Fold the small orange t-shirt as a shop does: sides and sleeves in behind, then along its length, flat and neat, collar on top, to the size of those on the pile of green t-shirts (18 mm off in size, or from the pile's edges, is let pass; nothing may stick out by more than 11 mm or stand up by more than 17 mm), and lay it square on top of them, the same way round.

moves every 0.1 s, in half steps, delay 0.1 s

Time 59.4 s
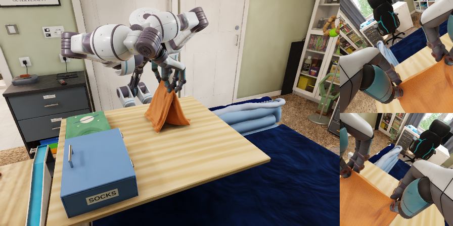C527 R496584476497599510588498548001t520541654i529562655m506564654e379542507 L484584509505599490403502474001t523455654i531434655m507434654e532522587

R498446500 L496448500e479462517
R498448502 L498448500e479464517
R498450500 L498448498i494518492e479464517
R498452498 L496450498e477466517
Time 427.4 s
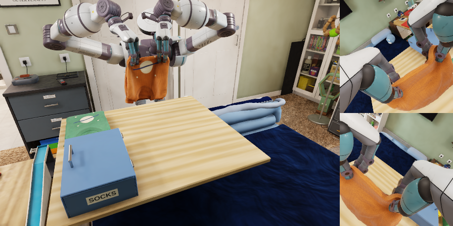C527 R452558491510600500556495417003t523540655i531563655m507564656e331538558 L483558504494600494482505598002t521457654i531434655m506435656e577531594

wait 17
R500500502500498500500 L502500502500498500500
R498500504500496502500 L502500506500496500500
R498500508500496502500 L502500510
R499500512 L501500514502500502500
R499500518502500502500 L501500518
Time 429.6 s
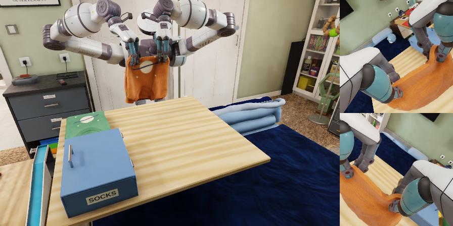C527 R452558492509600501557495418003t523540655i531563655m507564656e331538558 L483558505494600494480505598002t521457654i531434655m506435656e578530594

R499500522504500502500 L503500520504500500500
R501502526 L503502524504500500500
R501504528504500502500 L501504528504500502500
R501506530504502502500 L501506530504502502500
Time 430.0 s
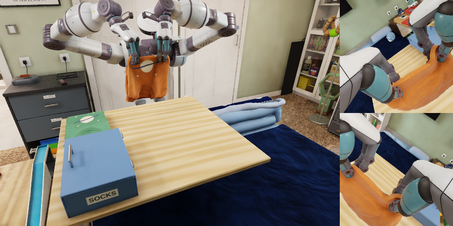C527 R452558496509600502557497418003t523540655i531563655m507564656e330538559 L484558509493600496481503598002t521457654i531434655m506435656e579531596

R501506532504502502500 L503506532504502502500
R498508536506500502500 L502508534506500502500e515498515
R500510536506500502500 L500508536506500502500
R500512536506500502500 L500508536506502502500
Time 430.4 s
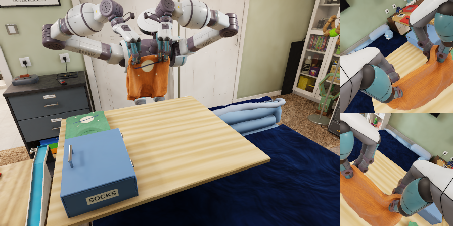C527 R452559503507600505556500417003t523540655i531563655m507564656e329538561 L484560516491600498481500598002t521457654i531434655m506435656e582531598

R500512536506500502500 L500512536506502502500
R500514536506500502500e496506502 L502514534506500502500
R500514536506500504500e496504502 L502514534506500500500
R500516536506500504500e496504502 L502514534506502502500
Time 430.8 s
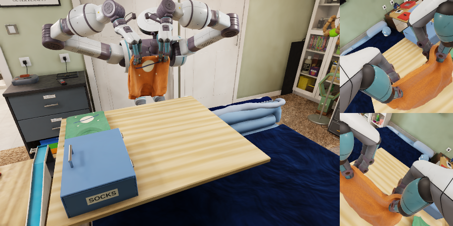C527 R452562511506599509556504417003t523540655i531563655m507564656e327538562 L483562524490599502482496598002t521457654i531434655m506435656e585532600

R498514534506500502500 L500514534506502502500
R500516534506500502500 L503514532508500502500
R500516534506500502500 L501514532
R500520534506500502500 L500518534506500502500e513502513
